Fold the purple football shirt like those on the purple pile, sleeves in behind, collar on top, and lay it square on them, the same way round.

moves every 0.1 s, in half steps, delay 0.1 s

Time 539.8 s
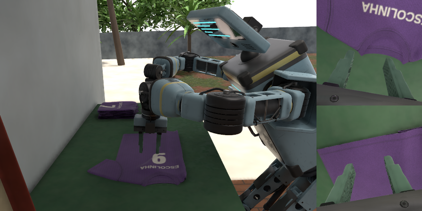C516 R487611590492600500600508501047e538554652 L487612482492600500600508501046e538557421

R453508499500500494500 L455508501500500494500
R456508499500500494500 L456508502500500494500e477496534
R462510499500500494500 L459508502500500494500e480500532
R467510500500500494500 L464508502e483506526
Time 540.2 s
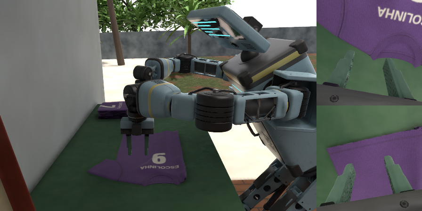C516 R476613589497600500600503501047e533556645 L476614482497600500600503501046e533558428

R470510500 L472510501500500497500e485506525
L483504499
R494500500500500500500 L494500500
hold
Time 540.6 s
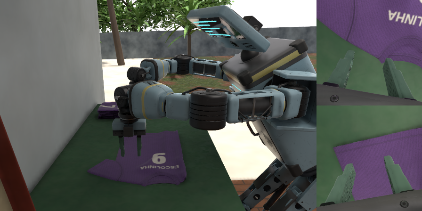C516 R471615589500600500600500501047e530556640 L471615482499600500600501500046e530558433

hold
R499512499 L500512500
R497526500 L500526500
R499538501 L500538500499500499500
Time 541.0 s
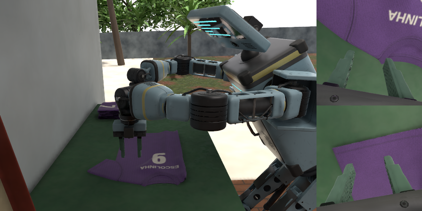C516 R471616589500600500600500501047e530557640 L471617482499600500600501500046e530559432

R500540500 L500542500
R501544501 L500544500
R500546500 L501546499
R500546500 L500544500
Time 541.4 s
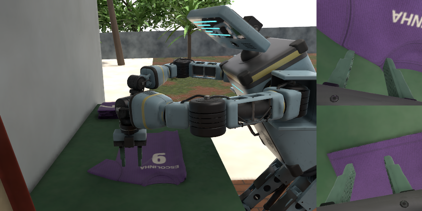C516 R471624589500600500600500501047e529561640 L471625482500600500600500500046e530563433

R500542500 L500542500
R499538501 L500538500
R500530500 L500532500
R501518499500498500500 L500518500
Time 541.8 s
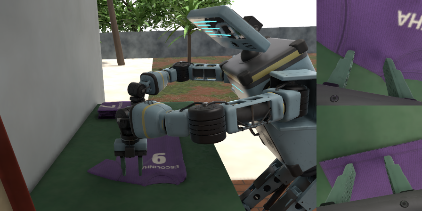C516 R471634590500600500600500500047e529566639 L471635482500600500600500500046e530568433

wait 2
R500500500
hold
R500504500 L500502500
R500506500 L500506500
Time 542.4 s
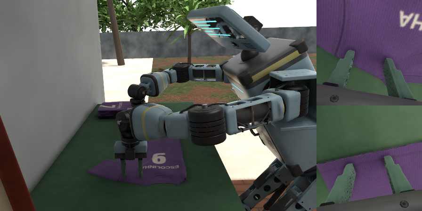C516 R471636589500600500600500501047e529567639 L471636482500600500600500500046e530569433

R500506500 L500508500
R500506500 L500508500
R500508500 L500506500
R500508500500500500497 L500506500
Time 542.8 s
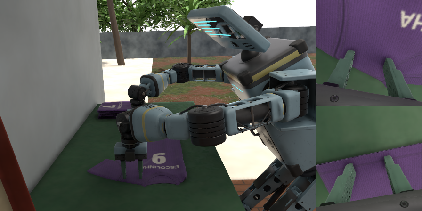C516 R471637589500600500600500501047e529567639 L471638482500600500600500500046e530570434

R500508500 L500506500500498500497
L500508500
L500508500
R500508500
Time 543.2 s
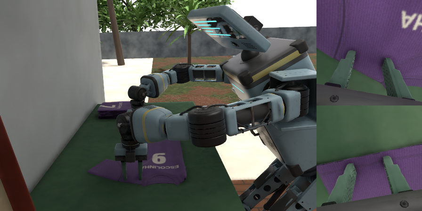C516 R471637589499600500600501501044e529568639 L471639482499600500600501501043e530570434

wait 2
R500508500500500500503 L500508500500500497503
hold
L500508500500500500500
R501508501501500499497 L499508499500500500497
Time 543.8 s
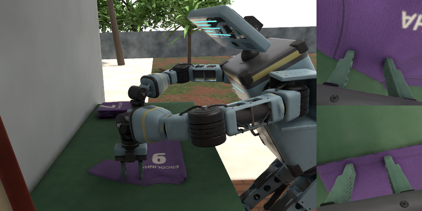C516 R471637589499600500600501501046e529568639 L471639482500600500600500501046e529571434

hold
L500508500
L500508500
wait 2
R500508500499500499496 L500508500500500500496
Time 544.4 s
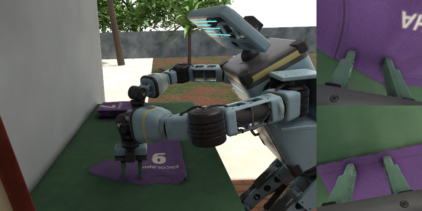C516 R471637589499600500600501501044e529568639 L471639482500600500600500501043e529571434

hold
hold
hold
R500508503500500500495 L500508500499500499495
hold
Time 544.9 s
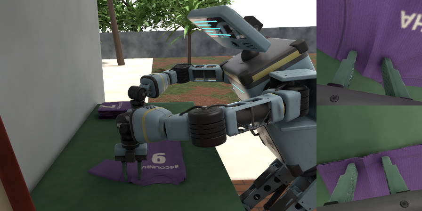C516 R471637589500600500600500501040e529568639 L471639482500600500600500501040e529571434

L500508500500500500500
hold
R500508500501500499495 L499508499500500500495
hold
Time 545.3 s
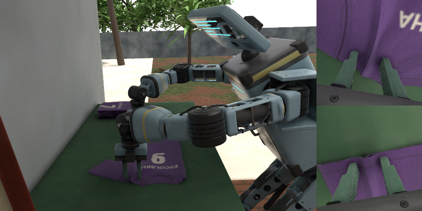C516 R471637589499600499600501501035e529568639 L471639482500600500600500501035e529571434

hold
hold
R501508501500500500496 L500508500500500500496
hold
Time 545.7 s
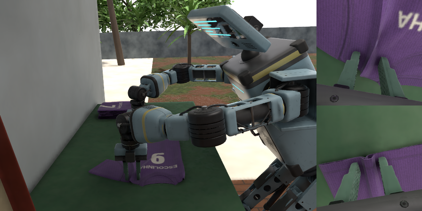C516 R471637589499600500600501501027e529568639 L471639482500600500600500501026e529571434

hold
hold
R499508501501500499494 L500508500499500499494
hold
hold
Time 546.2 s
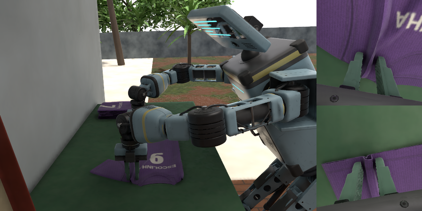C516 R471637589499600500600501501021e529568639 L471639482500600499600500501021e529571434

hold
R501508501499500499496 L499508499501500499496
hold
L500508500500500500500
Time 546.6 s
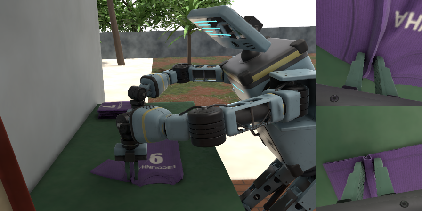C516 R471637589500600500600500501017e529568639 L471639482500600500600500501017e529571434

hold
R499508501500500500495 L500508497500500500495
hold
hold
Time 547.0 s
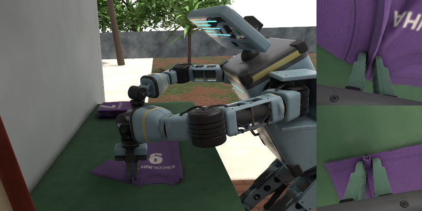C516 R471637589499600499600501501012e529568639 L471639482499600500600501501012e529571434

hold
R501508501501502499496 L500508500499500499497
L500510500499500499497
hold
L501508499
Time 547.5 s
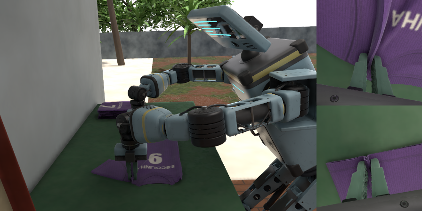C516 R471637589499600500600501501008e529568639 L471639482500600500600500501008e529571434

R500506500500500500497 L500508497500500500497
hold
R501508501500500500503 L500508500500500500503
hold
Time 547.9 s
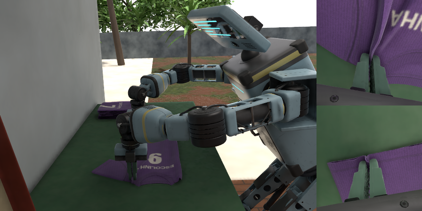C516 R471637589499600500600501501004e529568639 L471639482499600500600501501004e529571434

L500508500499500499495
R501508501500500497495
hold
hold
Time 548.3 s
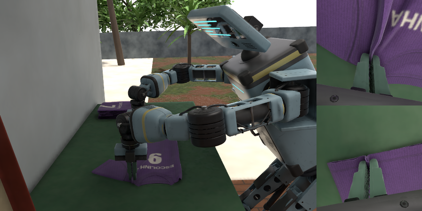C516 R471637589499600500600501501003e529568639 L471639482500600499600500501003e529571434

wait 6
R504500502 L504498499
R507492502 L507488499
R508482500 L509478498
R508476500 L510470499
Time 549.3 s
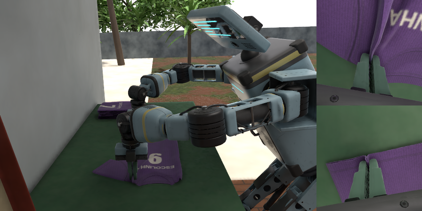C516 R471637589500600500600500501003e529567640 L472638482500600499600500501003e530570433

R511472501 L511468498
R511472501 L513468499
R514472501 L514468498
R516472499 L516466499
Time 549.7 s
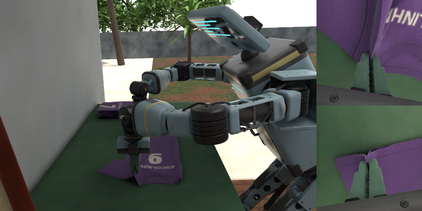C516 R474631590500600500600500501003e530565642 L474631482500600499600500501003e531567431

R517470501 L518466500
R517470501 L520464498
R518470500 L521464500
R521468500 L523464498
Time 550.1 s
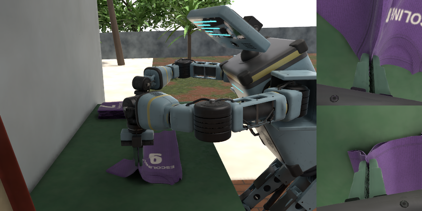C516 R477625590500600500600500501003e532562644 L478623482500600499600500501003e532564428

R523468501 L524462500
R524470500 L527462500
R524472500 L528466499e512480484
R524472500e511482512 L528466499e511474488
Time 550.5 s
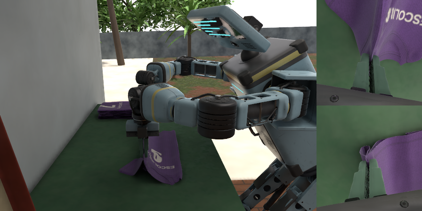C516 R481619590500600500600500501003e534559647 L482616482500600500600500501003e535561425

R527472500e512482513 L528466499e512480486
R526468498 L527464500
R528478501 L531472499
R524470500 L530468500
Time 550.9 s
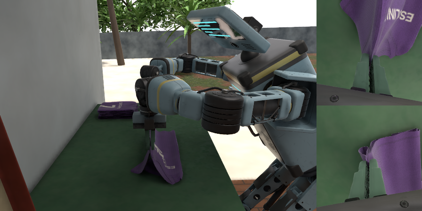C516 R488612590500600500600500501003e537556650 L489608482500600500600500501003e537557422

R527476500 L530472500
R527476500 L530472500
R524478500 L530474497
R524478500 L530476497
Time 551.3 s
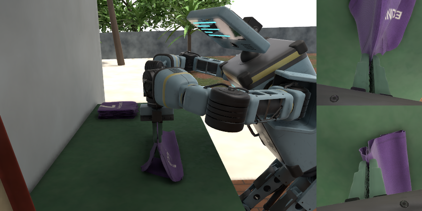C516 R493606590500600500600500501003e539554653 L496602482500600500600500501003e540554420

R524480500 L530476500
R524480500 L528478501
R524482500 L527480500
R523484501 L526482498
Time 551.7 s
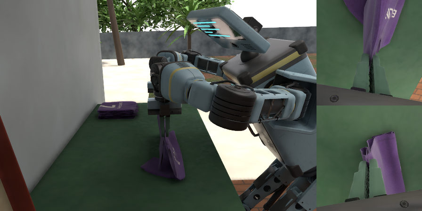C516 R498602590500600500600500501003e541552655 L502597482500600500600500501003e542552417

R520486501 L524484500
R518488500 L521488500
L513492499
hold
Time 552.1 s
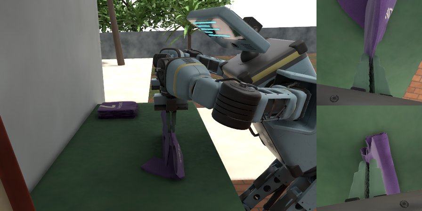C516 R503599590500600500600500501003e543551656 L507593482500600500600500501003e544551416

hold
R500500500
hold
hold
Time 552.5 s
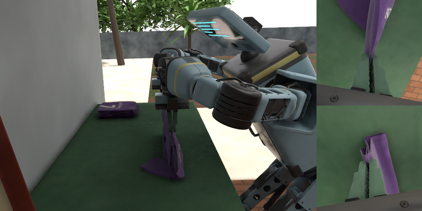C516 R503599590500600500600500501003e543551656 L508593482500600500600500501003e544551416

hold
hold
hold
hold
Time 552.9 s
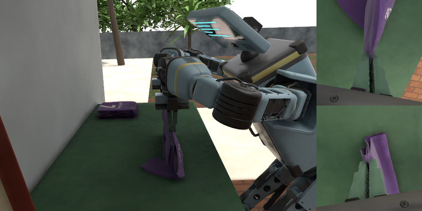C516 R503598590500600500600500501003e543550656 L508593482500600500600500501003e544551416

hold
hold
hold
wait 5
R506500500 L513500499e506490497
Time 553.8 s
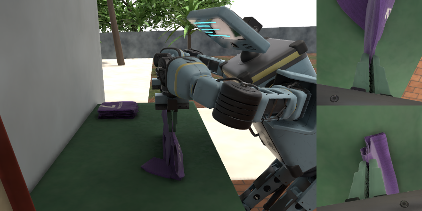C516 R503598590500600500600500501003e543550656 L508593482500600500600500501003e544551416

R513502499 L523502498e510494491
R516502499 L526502498499502501500
R513504499 L521504500
R508506500 L514504501
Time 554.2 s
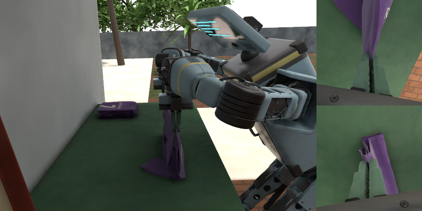C516 R505599589500600500600500501003e544550657 L511593482500600500600500501003e545550414

R504508502 L508506500
R501510501 L503510500
R500514500 L500516500
R497518500 L497522500
